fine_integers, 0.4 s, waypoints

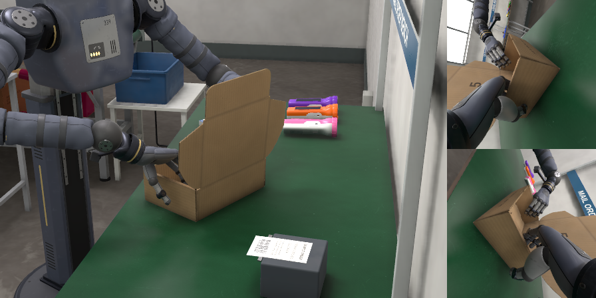R 519 -155 817, 53 12 -84, -1 99 14, 62, tips 14 8 124, 21 86 126, 4 86 125, -13 86 122, -28 88 109. L 537 97 797, 52 -19 -83, 15 98 -14, 18, tips 15 -42 122, 20 -75 125, 4 -73 125, -13 -71 121, -28 -73 110. Base. Camera 1456 -1183 1478, -57 73 -37, 79 61 -1
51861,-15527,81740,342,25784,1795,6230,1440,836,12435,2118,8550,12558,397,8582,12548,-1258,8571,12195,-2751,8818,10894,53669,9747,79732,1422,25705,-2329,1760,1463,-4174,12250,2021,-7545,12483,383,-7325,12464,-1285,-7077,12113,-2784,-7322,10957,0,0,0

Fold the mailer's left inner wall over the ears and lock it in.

50204,-15601,87390,1414,27010,1121,6218,1447,843,12438,2121,8495,12560,397,8527,12539,-1254,8594,12195,-2760,8842,10886,53736,9779,79218,1404,25761,-2255,264,1964,-6377,11248,2075,-6220,12229,381,-6528,12264,-1197,-6682,12015,-2764,-7296,10956,-3,0,0
